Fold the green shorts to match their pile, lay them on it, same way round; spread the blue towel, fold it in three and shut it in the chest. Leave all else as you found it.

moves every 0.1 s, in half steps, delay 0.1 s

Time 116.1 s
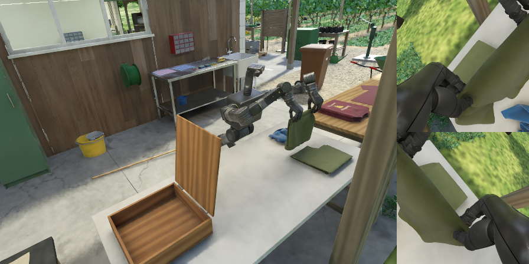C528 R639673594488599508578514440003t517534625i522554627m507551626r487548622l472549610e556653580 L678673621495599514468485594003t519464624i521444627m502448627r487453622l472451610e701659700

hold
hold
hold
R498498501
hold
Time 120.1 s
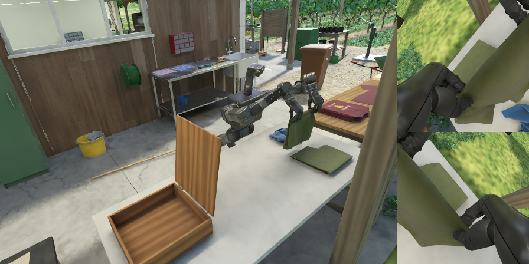C528 R639673594489599508578514440003t517534625i522554627m507551626r487548622l472549610e556653580 L678673621496599514468485594003t519464624i521444627m502448627r487453622l472451610e701659700

hold
hold
R500498500
R507500499 L507500499
R516504497 L517504496
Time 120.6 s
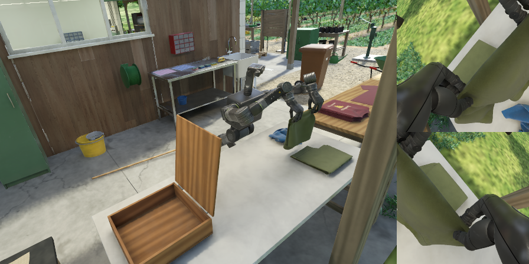C528 R639673594489599508578514440003t517534625i522554627m507551626r487548622l472549610e556653580 L678673621496599514468485594003t519464624i521444627m502448627r487453622l472451610e701659700

R523508493 L526508493
R526510491 L528510492
R528510489 L526510491
R525510489 L526512491
R526514488 L526514488
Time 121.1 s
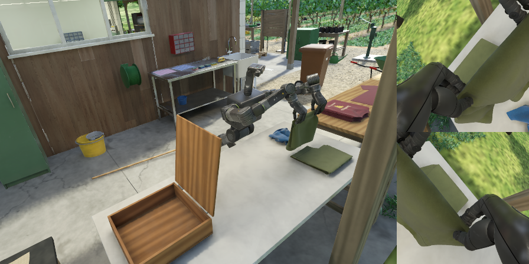C528 R645676592488599509578514440003t517534625i522554627m507551626r487548622l472549610e561654581 L684676619495599514468485594003t519464624i521444627m502448627r487453622l472451610e701661700

R525516486500498497500 L526516488
R524518485 L524518485497500500500
R521520482 L521520485
R518522482 L518522482
R517526480 L517526480
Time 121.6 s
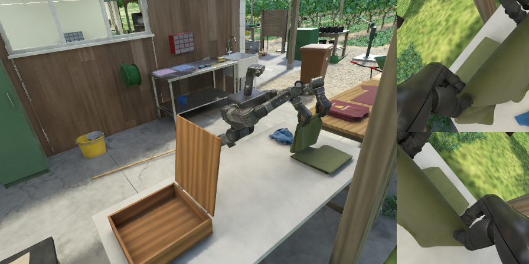C528 R651680588489599509579514440003t517534625i522554627m507551626r487548622l472549610e565657581 L690681615495599513468486594003t519464624i521444627m502448627r487453622l472451610e702664700

R516530479500500500500 L516530479
R516534476 L516534476
R515536474 L515534474
R515536474 L515536474
R515536474 L515534474
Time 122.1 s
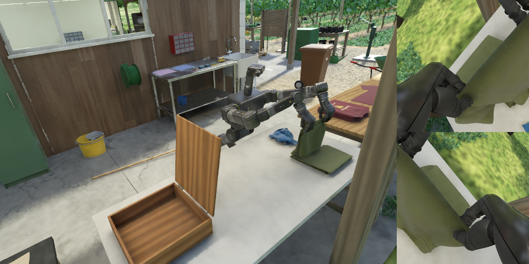C528 R655688582489599509579514440003t517534625i522554627m507551626r487548622l472549610e567662581 L694689609495599513468486594003t519464624i521444627m502448627r487453622l472451610e701668697

R515536474e510518499 L515536474
R516534473499500498500e508514501 L518534472
R519532470 L519532470499500498500
R521528469497500497500 L521530469496500498500
R521528469497500497500 L522528470
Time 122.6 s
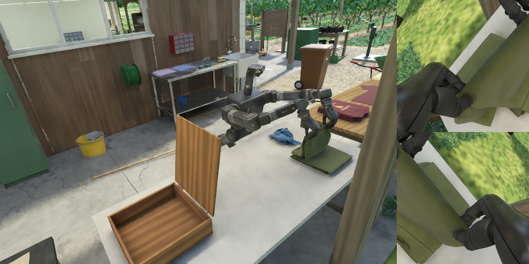C528 R660697575489599508579514440003t517534625i522554627m507551626r487548622l472549610e569666581 L699697602496599513468486594003t519464624i521444627m502448627r487453622l472451610e700672693

R521528469496500495500 L524526469496500498500
R521526466 L522526468496500498500
R523526465496500495500 L522526468495500497500e492508481
R522528468 L521526469
R521528469498500494500 L522526470496498498500
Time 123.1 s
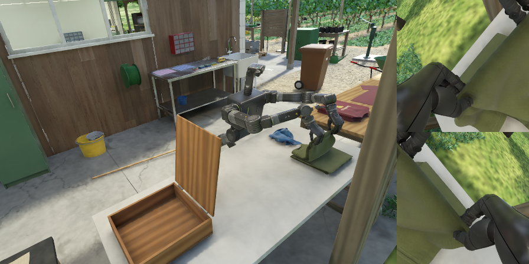C528 R666704567492599506580510440003t517534625i522554627m507551626r487548622l472549610e573670582 L704704595497599510468490594003t519464624i521444627m502448627r487453622l472451610e698675688

R519528470 L519528470496500498500
R518530472496500495500 L519530473496500498500
R518532474 L519530473496500498500
R518532474496500495500 L518530474494500500500
R516532476 L517532477494500500500
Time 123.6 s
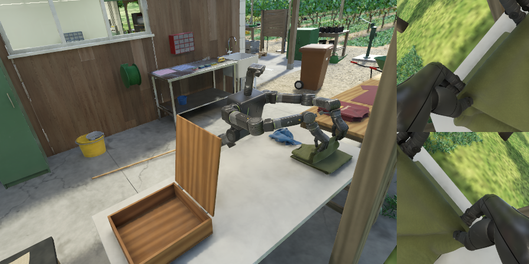C528 R671712560494600504580507440003t517534625i522554627m507551626r487548622l472549610e576675583 L710712587498600507468493594003t519464624i521444627m502448627r487453622l472451610e696678683

R516532476496500495500 L516532479495500497500
R516532479 L516530479
R513532478497500497500 L514532480496498498500
R513530481499500496500e516512510 L513530481496500498500
R511530482 L513528484
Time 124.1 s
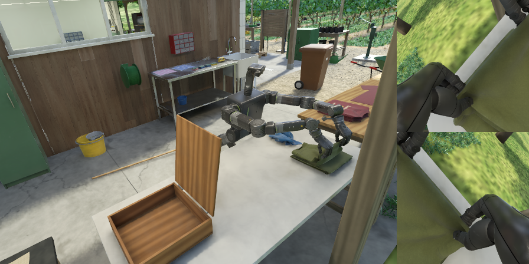C528 R675720554496600503580504440003t517534625i522554627m507551626r487548622l472549610e580679585 L714720582499600504467496594003t519464624i521444627m502448627r487453622l472451610e693682679

R510528484497502497500 L510528484496500498500
R508528485497502497500 L508528485
R510528487497500497500 L510528487
R508526488497500497500 L508526488499500498500
R507524489 L508526491
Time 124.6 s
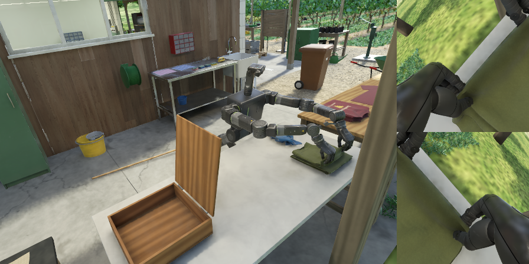C528 R678727550499600501580502440003t517534625i522553627m507551626r487548622l472549610e583682587 L717727578499600502467498595003t519464624i521444627m502448627r487453622l472451610e690685675

R505522490497500497500 L506522492496500498500
R505522493 L505520493
L505516496
hold
hold
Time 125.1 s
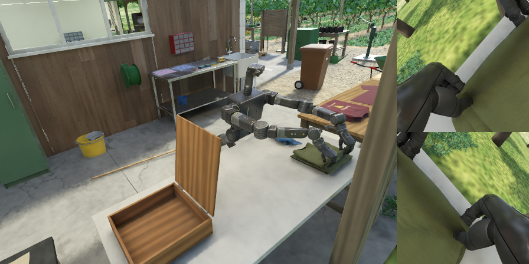C528 R680731549501600500580500440003t517534625i522554627m507551626r487548622l472549610e585684588 L718731576500600500468500595003t519464624i521444627m502448627r487452622l472451610e688687673

R497508500
hold
R497506500t501527489i498484493m498491495r500502500l499503500 L498504501t499474489i499518493m502508495r500498500l499497500
R499500498t499509496i499501499m498506499r499514501l497513502 L500498500t497494497i500500499m501492499r499486501l497487502
R500496497497500500500t498486500i500521500m498525501r499529501l498526501 L502494496499500498500t496516500i500479500m501479499r498469502l498474501
R503490497t497476500i500526499m499527500r500529499l500527500 L500492494t496525500i500478499m501477499r500472500l500473500
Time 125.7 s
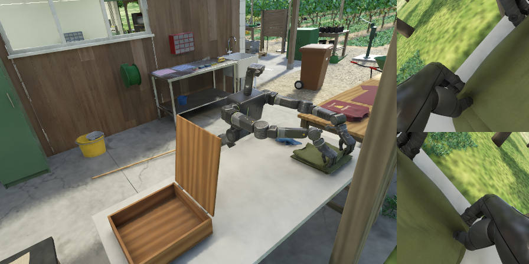C528 R680731548500600500580500440007t517535624i523557627m505556626r486557623l470557611e586684589 L718731575500600500468500595007t519464624i521441627m503442627r486444623l470443611e688687673

R503488497t498474500i498524498m499519498r501518498 L500488494t496528500i500481498m502483499r502484498
R502488499499500498500t499480499i498513498m500510498r501509498l501511499 L499488496496500498500t497521499i500489498m501488499r502493497l501489499
R502492499497500497500t500494499i499504499l502507499 L500490497t499508499i500495499r501495499l502493499
R502494499t500502500l502504499 L500494497t500499500m500497500l502496499
R503496497497500497500 L500494497499500498500t501495501r500498500
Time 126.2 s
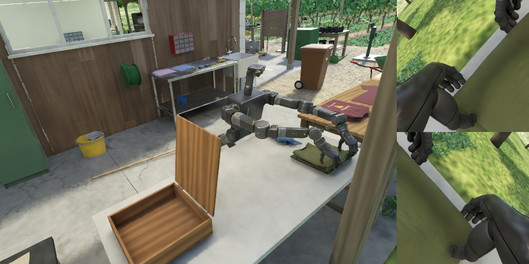C528 R681729547501600498580498440060t515507624i521583625m504582625r487583621l472584610e586683589 L719730573501600498468502595061t514494623i521417625m504418625r488418622l472416610e687686672

R503496497 L499496496
R503496497499500496500 L499496496496500498500
R503496497 L499496496
R502496496 L500496497
R503496497499500498500 L499496496497500500500
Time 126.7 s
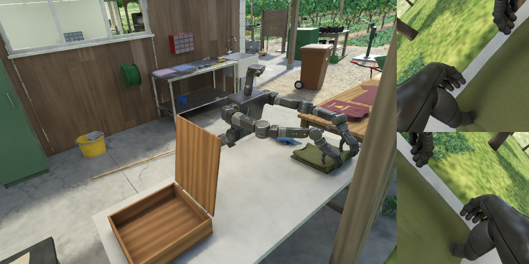C528 R683729546504600497580496440057t515511624i521583625m504582625r487583621l473585609e588684590 L720729572502600496468504595057t515489624i521417625m504418625r488417622l473415609e686686671

R503496497497500497500 L500496494496500498500
R503498497 L500496494
R503498497497500497500 L500496494
R503498497 L499496496497500500500
R503496497 L499496496496500498500
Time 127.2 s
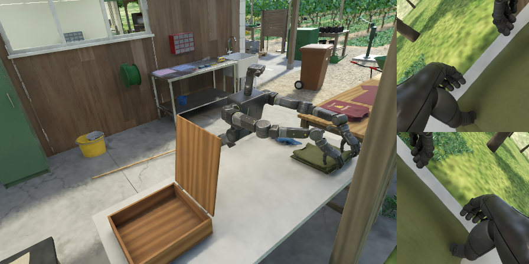C528 R684729545505600496580493440057t515511624i521583625m504582625r487583621l473585609e589684591 L721729570502600494468506594057t515489624i521417625m504418625r488417622l473415609e684686669

R503498497499500498500 L500498497
R503488500497500497500 L500490497
R498476501 L499476498499500498500
R496460501 L496460501
R496452501499500498500 L495452504497500500500
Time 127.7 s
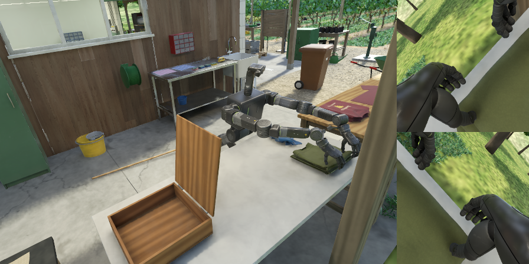C528 R685727544507600495580492440057t515511624i521583625m504582625r487583621l473585609e589682592 L721726568503600492468508594057t515489624i521417625m504418625r488417622l473415609e684684668

R497448503 L497450505
R495446504499500498500 L498448504497500500500
R494446505 L498448507
R487444506 L496446511500500500500
R478442508501500502500e484468490 L495442522503498500500e510468512
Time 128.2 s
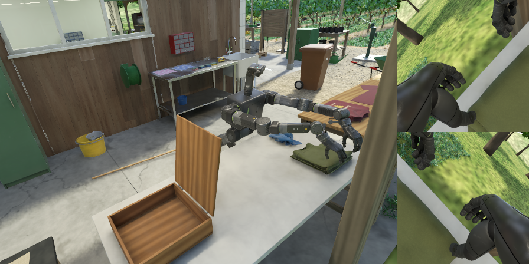C528 R685715544508600494580490440057t515511624i521583625m504582625r487583621l473585609e588677591 L721715569503600491468510594057t515489624i521417625m504418625r488417622l473415609e685679669

R466440513 L493442532e522468523
R459438517503500503500 L494440542503500500500
R450440522 L495442552
R446442523503500503500 L494442558504500502500
R440446525503500503500 L494446563504500502500
